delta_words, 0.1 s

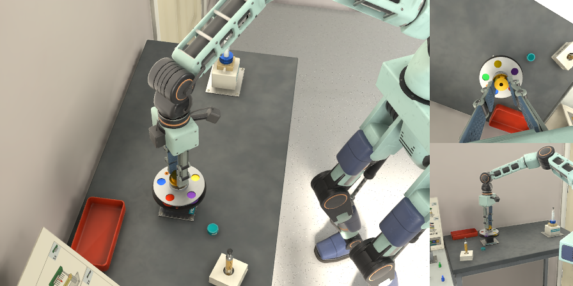R -76 984 728, -1 100 0, 51 0 -86, 31. Camera 1105, 1 77 64, 100 -1 0

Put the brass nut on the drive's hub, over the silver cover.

R down 6 away 1 tipaway 0 close 5
